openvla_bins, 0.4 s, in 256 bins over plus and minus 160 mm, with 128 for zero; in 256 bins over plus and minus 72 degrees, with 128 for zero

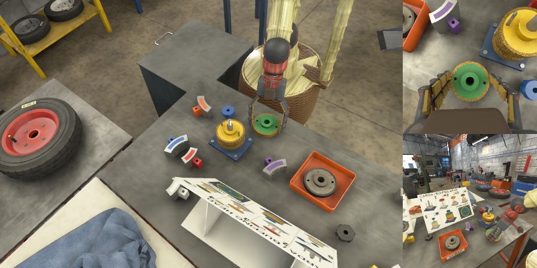R 239 -37 1103, 1 82 58, -95 -18 26, 99. Camera 935, -12 -57 -81

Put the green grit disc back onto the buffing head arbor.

120 89 75 129 132 133 173
